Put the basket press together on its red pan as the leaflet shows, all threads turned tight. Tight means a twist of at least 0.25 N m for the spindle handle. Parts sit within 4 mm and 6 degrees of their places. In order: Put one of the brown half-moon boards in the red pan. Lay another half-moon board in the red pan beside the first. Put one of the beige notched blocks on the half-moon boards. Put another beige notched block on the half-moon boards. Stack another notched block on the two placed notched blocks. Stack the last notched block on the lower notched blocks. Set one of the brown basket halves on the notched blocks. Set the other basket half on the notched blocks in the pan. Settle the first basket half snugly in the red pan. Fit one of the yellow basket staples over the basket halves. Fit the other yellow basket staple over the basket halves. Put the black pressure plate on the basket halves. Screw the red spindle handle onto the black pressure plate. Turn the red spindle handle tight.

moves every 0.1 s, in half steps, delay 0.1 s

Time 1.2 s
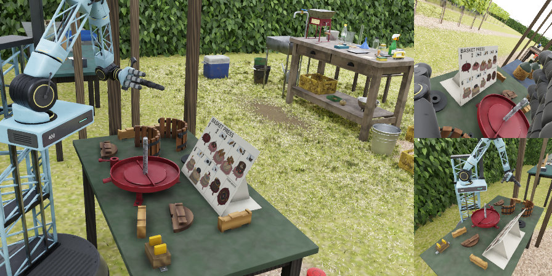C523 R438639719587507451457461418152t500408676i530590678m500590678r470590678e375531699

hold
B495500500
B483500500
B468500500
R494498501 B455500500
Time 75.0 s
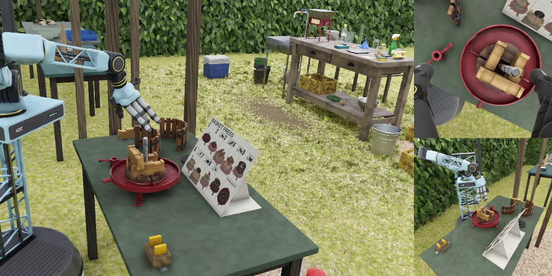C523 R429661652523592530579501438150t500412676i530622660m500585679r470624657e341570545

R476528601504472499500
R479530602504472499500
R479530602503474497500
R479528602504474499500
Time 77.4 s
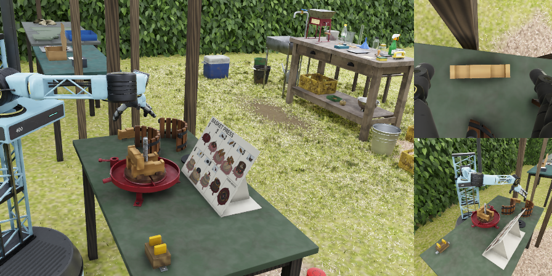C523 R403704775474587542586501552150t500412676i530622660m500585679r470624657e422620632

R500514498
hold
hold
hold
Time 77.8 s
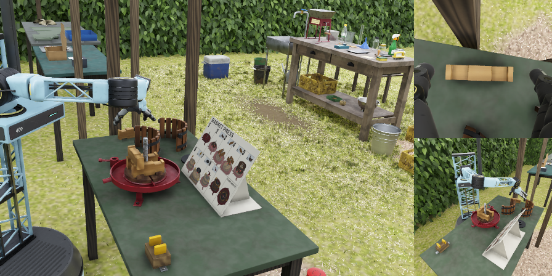C523 R403709776472587542584500555150t500412676i530622660m500585679r470624657e422624633

hold
R498514499
R495530497
R495542495
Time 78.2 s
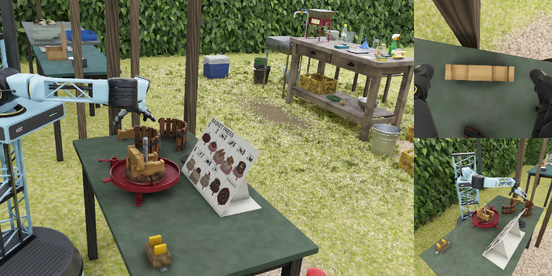C523 R403711776473587541584500555150t500412676i530622660m500585679r470624657e422625633

R495542495500498500500
R497540497
R498534499
R498524500
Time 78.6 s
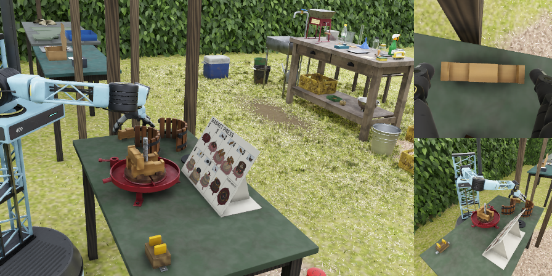C523 R402720775472587541583500556150t500412676i530622660m500585679r470624657e423630633

R500514500
hold
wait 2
Rt500504500i500503497m500498500
Rt500507500m500494500
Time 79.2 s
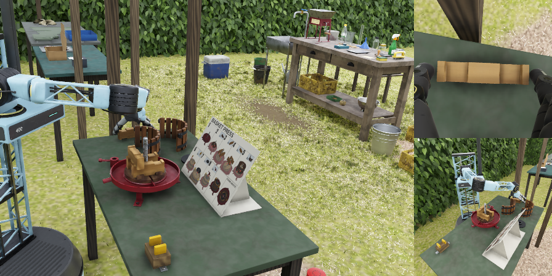C523 R402722775472587541583500556149t500413676i530622660m500585679r470624657e423632634

Rt500510500m500491500
Rt500510499m500490499
Rt500500501i500503497m500497501
Rt500507503i500501499m500484504r500495504
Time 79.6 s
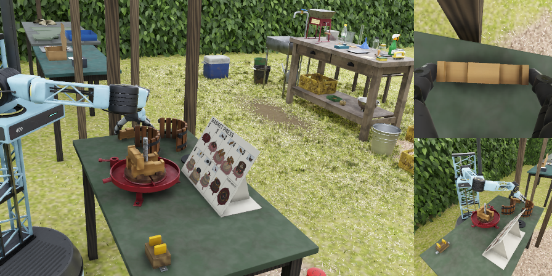C523 R402723775472587541583500556132t500422676i530621660m500577678r470624657e423632634

Rt500519504i500497502m500466504r500493506
Rt500528503i500494505m500457501r500492506
R500494500i500493505r500492506
R500480500t500529502i500495503m500457499r500492506
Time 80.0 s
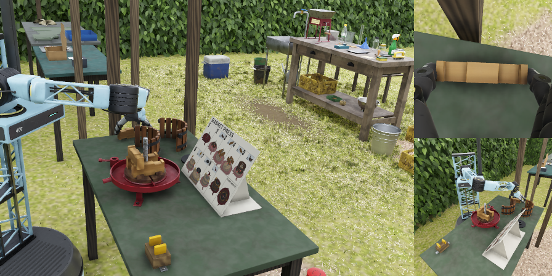C523 R402722775472587541583500556128t500422677i530614666m500574680r470617663e423632634

R498456499500504500500i500496503m500456499r500492505
R498430499500512500500i500493504r500492505
R497408497500518500500i500493504r500492505
R500394492500524502500i500496502r500492505
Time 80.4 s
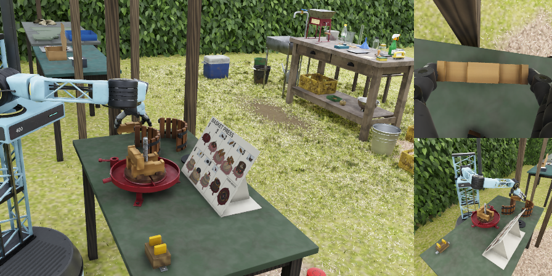C523 R402711775475587543586500551128t500423677i530607671m500575680r470608669e422625632

R504394476500530502500i500495502r500492505
R514406449500534500500i500495503r500491504
R524428424500534500500i500494503
R533456403500534502500t500527502i500495502r500496502
